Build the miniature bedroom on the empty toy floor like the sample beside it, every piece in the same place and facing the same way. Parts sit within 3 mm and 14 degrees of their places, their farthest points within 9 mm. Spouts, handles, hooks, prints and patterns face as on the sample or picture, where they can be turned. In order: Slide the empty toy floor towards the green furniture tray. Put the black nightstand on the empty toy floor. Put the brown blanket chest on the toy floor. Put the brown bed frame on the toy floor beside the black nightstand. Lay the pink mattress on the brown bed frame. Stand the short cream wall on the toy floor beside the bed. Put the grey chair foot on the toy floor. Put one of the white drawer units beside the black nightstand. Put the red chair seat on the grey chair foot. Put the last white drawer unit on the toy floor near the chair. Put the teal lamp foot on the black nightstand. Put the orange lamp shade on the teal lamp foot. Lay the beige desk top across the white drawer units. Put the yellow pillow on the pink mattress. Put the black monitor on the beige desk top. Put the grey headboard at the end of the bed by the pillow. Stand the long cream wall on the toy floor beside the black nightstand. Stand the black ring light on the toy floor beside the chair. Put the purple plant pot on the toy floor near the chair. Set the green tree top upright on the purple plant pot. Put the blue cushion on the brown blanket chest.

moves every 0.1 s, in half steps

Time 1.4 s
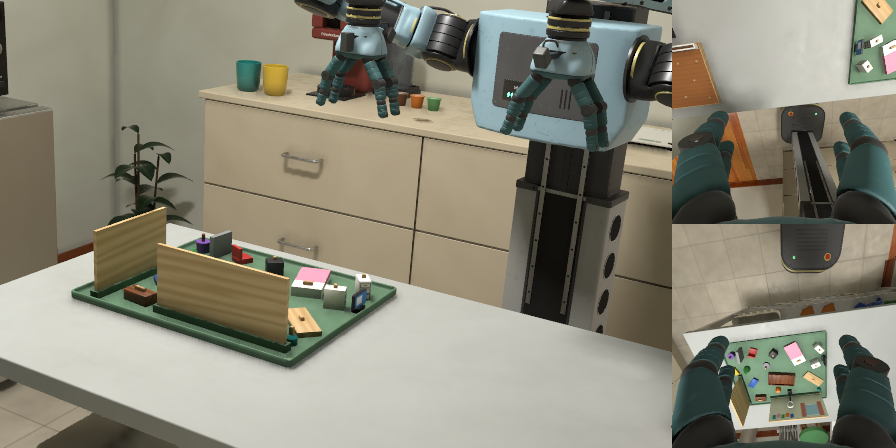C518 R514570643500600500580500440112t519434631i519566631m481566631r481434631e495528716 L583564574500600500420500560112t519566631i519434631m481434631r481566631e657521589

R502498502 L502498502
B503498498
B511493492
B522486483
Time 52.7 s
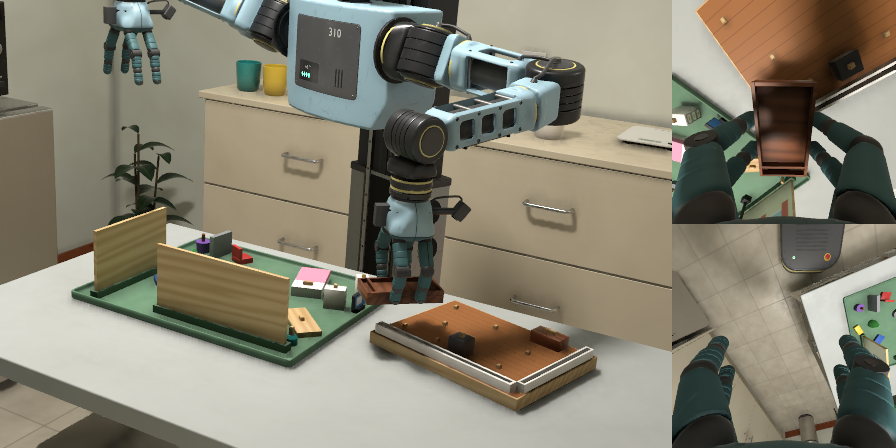C518 R407570687500600500563500422112t519434631i519566631m481566631r481434631e406528763 L534620557499600500527500404053t519534630i519465631m481465631r481534631e589554608

L646498432498434498500
L648500432500438498500
L644506434500442498500
L633522439498452498500
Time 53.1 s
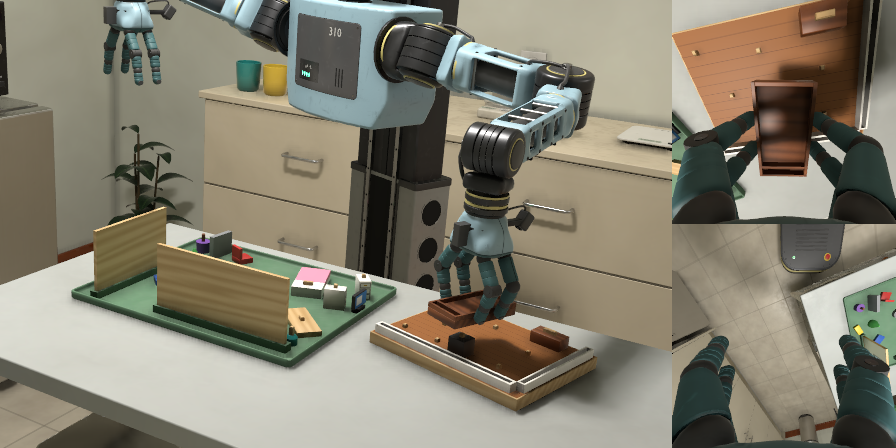C518 R407570687500600500563500422112t519434631i519566631m481566631r481434631e406528763 L559621545499600501559501420053t519534630i519465631m481465631r481534631e594557613

L615540447498462498500
L577550466498476498500
L540548481498486498500
L513534493
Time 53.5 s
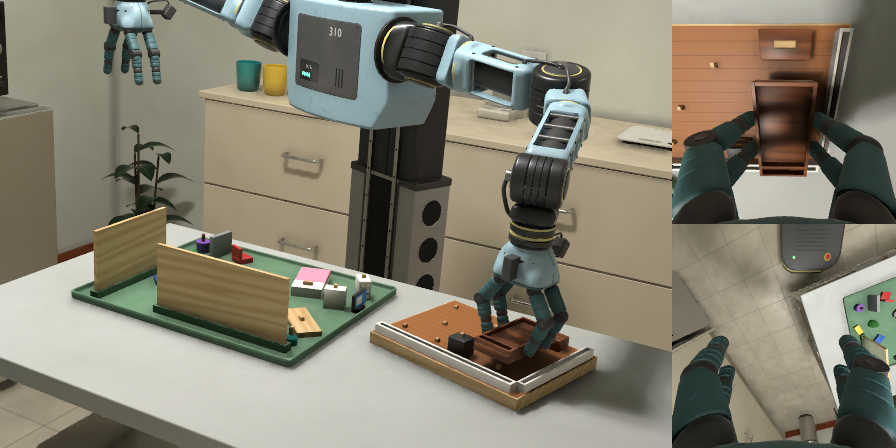C518 R407570687500600500563500422112t519434631i519566631m481566631r481434631e406528763 L571629539499600501570501429053t519534630i519465631m481465631r481534631e592556611

L504518500
L500506502
hold
hold
hold
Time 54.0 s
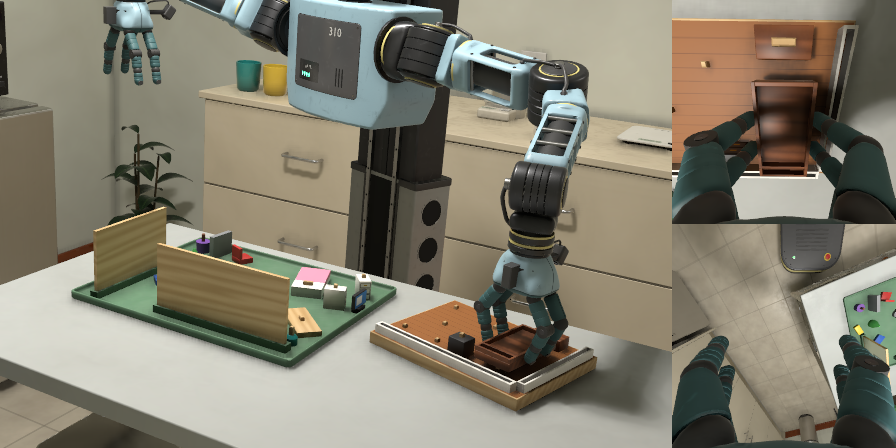C518 R407570687500600500563500422112t519434631i519566631m481566631r481434631e406528763 L571631539500600500571500429053t519534630i519465631m481465631r481534631e592556610

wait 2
L500496504
Le502506504
L500496504
hold
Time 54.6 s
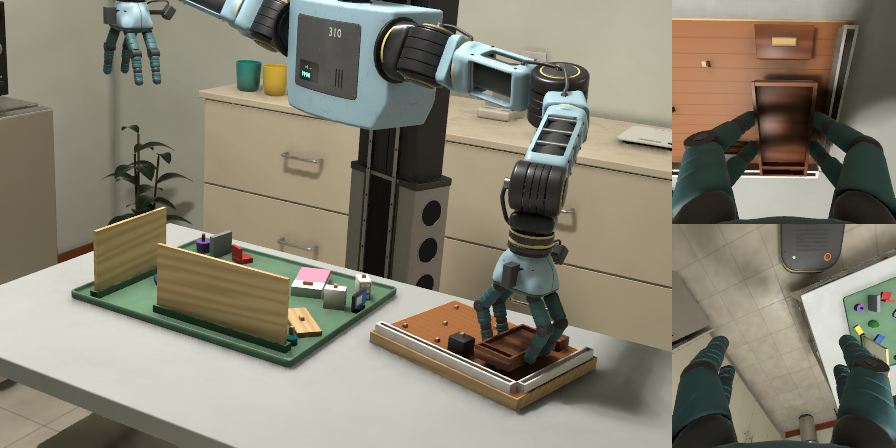C518 R407570687500600500563500422112t519434631i519566631m481566631r481434631e406528763 L571631539500600500571500429053t519534630i519465631m481465631r481534631e592556611

hold
hold
L500500502
L498502502
L498504502
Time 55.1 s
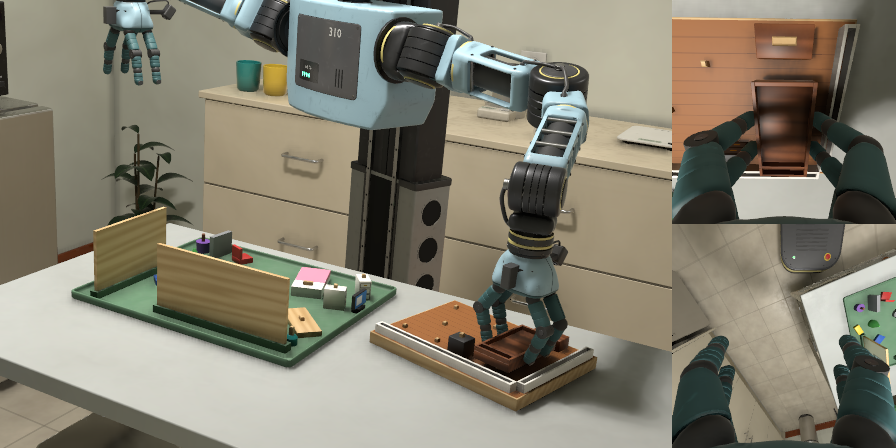C518 R407570687500600500563500422112t519434631i519566631m481566631r481434631e406528763 L571631539500600500571500429053t519534630i519465631m481465631r481534631e592556610

L500504502
L500506502
L502506504
L500506504
